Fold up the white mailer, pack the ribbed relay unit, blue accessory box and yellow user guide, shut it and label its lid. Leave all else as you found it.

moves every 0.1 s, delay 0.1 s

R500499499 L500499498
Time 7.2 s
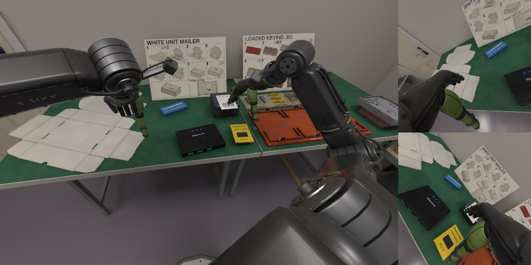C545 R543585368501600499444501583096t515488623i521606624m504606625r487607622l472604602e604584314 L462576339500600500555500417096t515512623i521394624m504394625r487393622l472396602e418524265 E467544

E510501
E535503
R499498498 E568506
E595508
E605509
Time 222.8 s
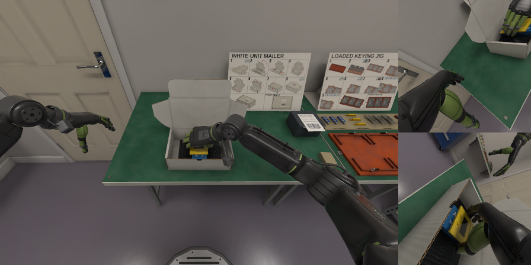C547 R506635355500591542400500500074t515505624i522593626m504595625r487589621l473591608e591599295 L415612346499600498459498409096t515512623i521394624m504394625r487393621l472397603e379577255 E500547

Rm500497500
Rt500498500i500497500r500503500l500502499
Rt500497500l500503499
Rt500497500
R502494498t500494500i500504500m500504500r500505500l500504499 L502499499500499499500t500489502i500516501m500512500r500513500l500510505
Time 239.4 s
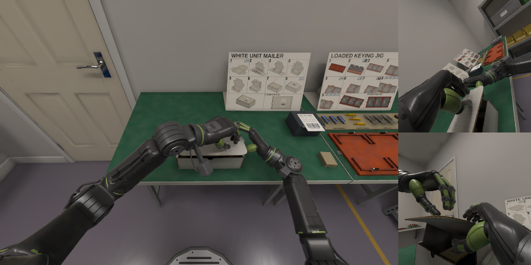C547 R533615347406529520490425565061t519510625i521586625m504586625r487586622l472588609e583629250 L531595334540589522422546458012t515470626i521443626m504442625r488442622l472440609e433606292 E500547

L479462523495513509500t500494499
Rt498499499 L478470522497511506500t500496499
L486483513498506503500
L495494503
hold
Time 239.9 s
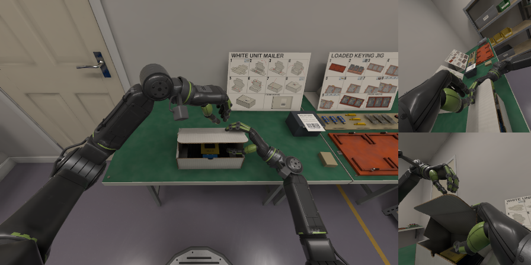C547 R533615347406529520490425565063t515508624i521586625m504586625r487586622l472588609e583629250 L523583343533594511412535468006t515464625i521443626m504442625r488442622l472440609e431591302 E500547

hold
hold
R501499500t500498500i500501500m500501500r500501500l500501500
R502499501500499500500t500490500i500509500m500509500r500509500l500506498
R502499502r500509500
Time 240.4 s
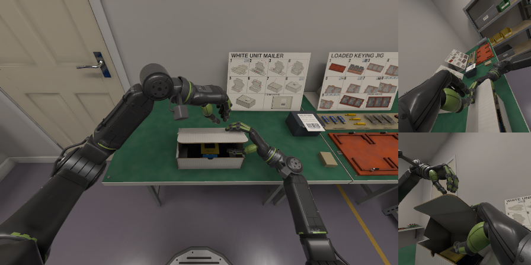C547 R534615348406529519490425565069t515505624i521589625m504589625r487589622l472590608e583629251 L523583342533594512412535468006t515464624i521443626m504442625r488442622l472440609e431591302 E500547

R502498501501499500500
R502498501501499500500t500498500l500501500
R502499501500498500500
R503499501l500501500
R505498500l500502499 L499499499
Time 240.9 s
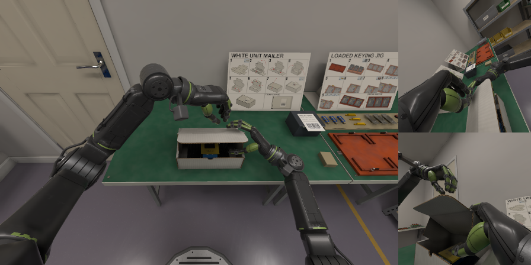C547 R535615349406529517489424565082t515498624i521595625m504595625r487595622l472595607e584628253 L523584342533594512412535468006t515464624i521443626m504442625r488442622l472440609e431591302 E500547

R511498500
R516499500
R519500500
R519500500
R512498500t497501500
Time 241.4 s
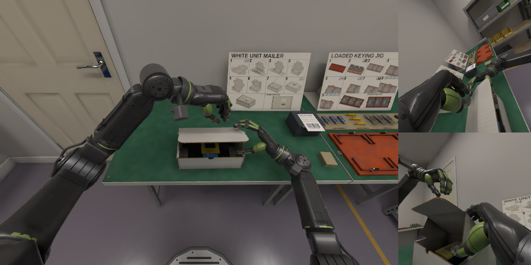C547 R544615349406529517489425565082t516498624i521595625m504595625r487595622l473594607e587627254 L522584343533594512412535468006t515464624i521443626m504442625r488442622l472440609e431591302 E500547

hold
Rt499501501
R498499498t500502501i500494500m500495500r500496500l499495502
Rt501501500
Rt501499500i500494500m500495500r500495500
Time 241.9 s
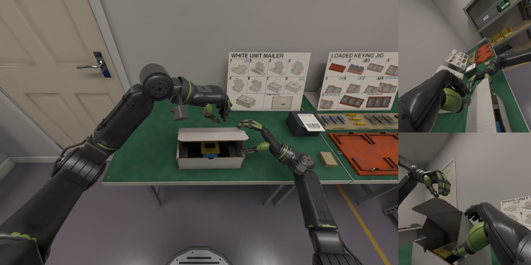C547 R545615349406529517489424565076t514499625i521590625m504591625r487592622l472590609e588627254 L522584342533594512412535468006t515464624i521443626m504442625r488442622l472440609e431591302 E500547

Ri500496500m500495500r500495500
Rt500504500m500499500r500495500
Rt500510501i500496501m500499500
Rt500509500i500499500m500498500
Rt500499500i500498500m500499500r500495500l500495500
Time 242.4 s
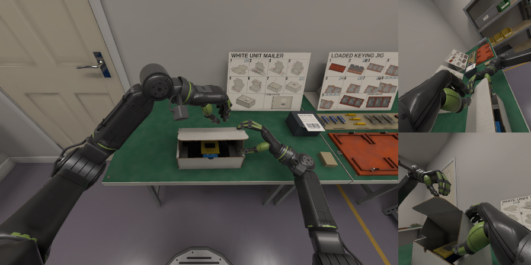C547 R544615349406529517489425565069t515503625i521587626m504587625r488587622l472589609e588627254 L522584342533594512412535468006t515464624i521443626m504442625r488442622l472440609e431591302 E500547

Rt500502500i500495500m500499500r500495500
Rt500507501i500492500m500498500r500499500
Rt500511501m500497500r500499500
Ri500492500l500499500
Rt500510500
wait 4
